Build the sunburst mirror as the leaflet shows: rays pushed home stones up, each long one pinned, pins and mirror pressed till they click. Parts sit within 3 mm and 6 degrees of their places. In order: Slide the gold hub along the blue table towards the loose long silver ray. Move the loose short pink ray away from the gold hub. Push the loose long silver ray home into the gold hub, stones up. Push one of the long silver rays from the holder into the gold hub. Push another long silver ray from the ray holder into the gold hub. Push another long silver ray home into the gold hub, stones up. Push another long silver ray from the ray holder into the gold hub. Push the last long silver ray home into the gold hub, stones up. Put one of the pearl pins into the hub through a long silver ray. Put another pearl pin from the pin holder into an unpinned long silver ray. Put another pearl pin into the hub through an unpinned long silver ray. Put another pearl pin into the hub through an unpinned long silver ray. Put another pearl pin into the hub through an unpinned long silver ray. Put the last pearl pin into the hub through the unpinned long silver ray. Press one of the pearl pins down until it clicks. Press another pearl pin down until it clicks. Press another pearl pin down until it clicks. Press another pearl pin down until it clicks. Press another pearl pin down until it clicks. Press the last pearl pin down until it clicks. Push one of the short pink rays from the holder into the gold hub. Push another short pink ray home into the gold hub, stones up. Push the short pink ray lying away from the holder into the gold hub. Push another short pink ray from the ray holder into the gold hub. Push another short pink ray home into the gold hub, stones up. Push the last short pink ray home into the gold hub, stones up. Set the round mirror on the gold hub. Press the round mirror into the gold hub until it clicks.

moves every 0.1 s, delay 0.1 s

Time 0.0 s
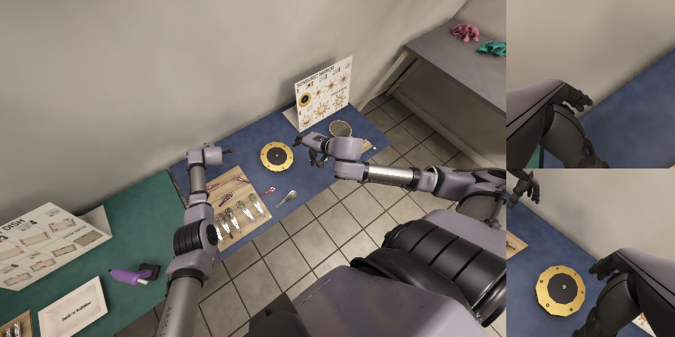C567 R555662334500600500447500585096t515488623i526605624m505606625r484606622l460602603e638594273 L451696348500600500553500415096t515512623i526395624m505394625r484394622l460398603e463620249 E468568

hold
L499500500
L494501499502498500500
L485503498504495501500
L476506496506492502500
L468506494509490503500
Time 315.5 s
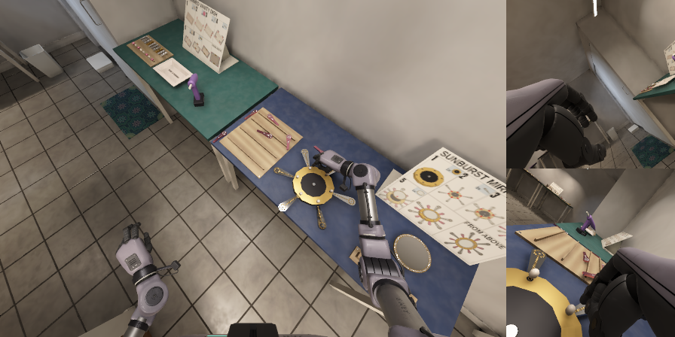C566 R575681336473592527435461565000t521544580i520547625m505544574r489540566l473537559e592642230 L402661260456564563537577447034t515478625i523428625m505428625r489460566l473462559e411619145 E500566

R497500497
R491500494
R481501487
R471501480
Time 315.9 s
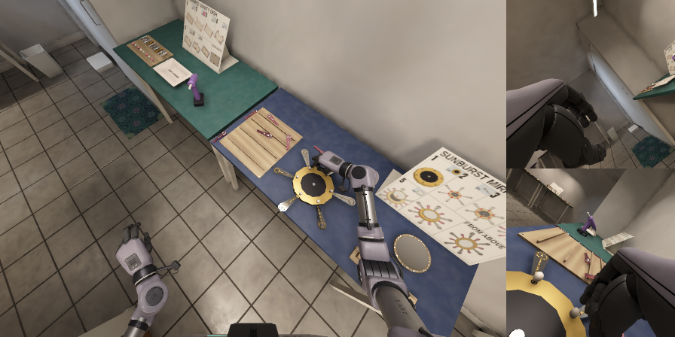C566 R572681334473592527435461565000t521544580i520547625m505544574r489540566l473537559e592643228 L402661260456564563537577447034t515478625i523428625m505428625r489460566l473462559e411619145 E500566

R468501477
R471500479
R479502486
R489508493
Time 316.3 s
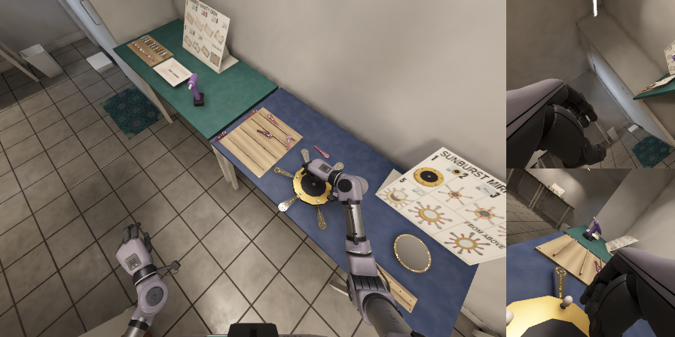C566 R560681325473592527435461565000t521544580i520547625m505544574r489540566l473537559e584648218 L402661260456564563537577447034t515478625i523428625m505428625r489460566l473462559e411619145 E500566

R497510497
R500510498
R500509498
R500511496
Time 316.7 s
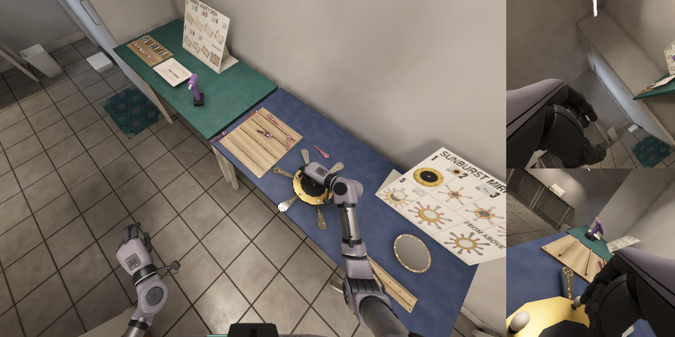C566 R558685324472592528435461565000t521544580i520548625m505544574r489540566l473537559e581649216 L402661260456564563537577448034t515478625i523428625m505428625r489460566l473462559e411619145 E500566

R500515495
R500518494i500498499
R500519493
Ri500496499
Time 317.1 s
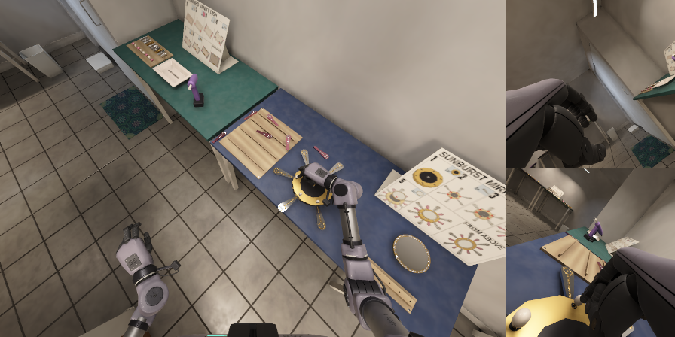C567 R561689319472591530436459566000t521544580i521549625m505544574r489540566l473537559e582653210 L403665258457564564536577447034t515478625i523428625m505428625r489460566l473462559e411622143 E500566

hold
hold
Ri500498499
R499510497i500497499
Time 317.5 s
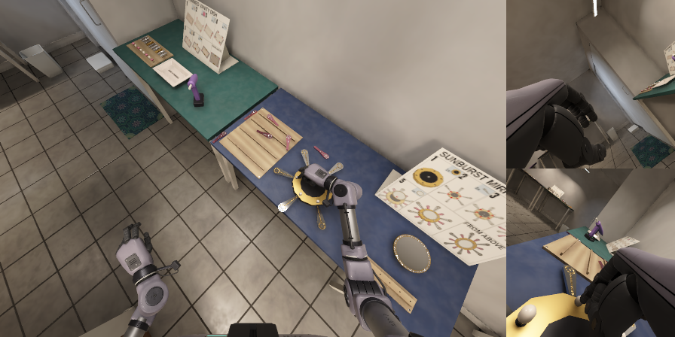C566 R558686323471591529435460565000t521544580i521549625m505544574r489540566l473537559e582649215 L402661260456564563537577448034t515478625i523428625m505428625r489460566l473462559e411619145 E500566

R499504499
R499497501
R499489503i500495498
R499484503i500498499
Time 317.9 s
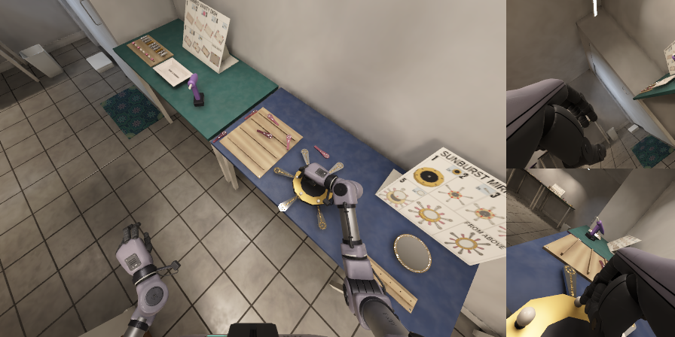C566 R558685323472592527435461565000t521544580i520546624m505544574r489540566l473537559e582649215 L402661260456564563537577447034t515478625i523428625m505428625r489460566l473462559e411619145 E500566

R500487502i500501500
R500493501i500503501
R500497500
hold
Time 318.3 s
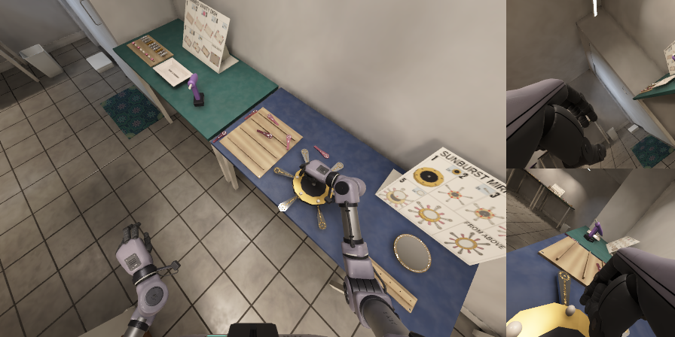C566 R558680324473592527435461565000t521544580i520546624m505544574r489540566l473537559e582649216 L402661260456564563537577447034t515478625i523428625m505428625r489460566l473462559e411619145 E500566

hold
R501501493
R501501485
R502502472
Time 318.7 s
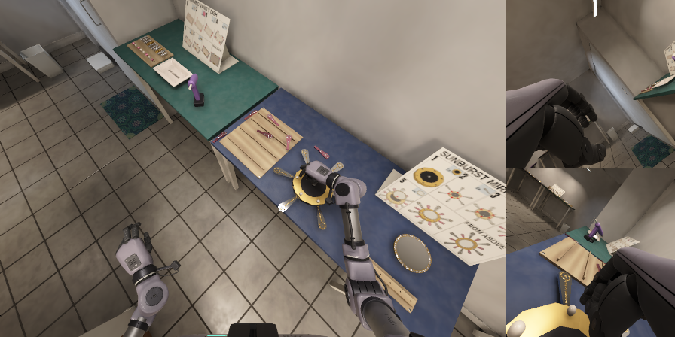C566 R558680322473592527435461565000t521544580i520547624m505544574r489540566l473537559e583649215 L402661260456564563537577448034t515478625i523428625m505428625r489460566l473462559e411619145 E500566

R503502464
R503503462
R502503469
R501506481
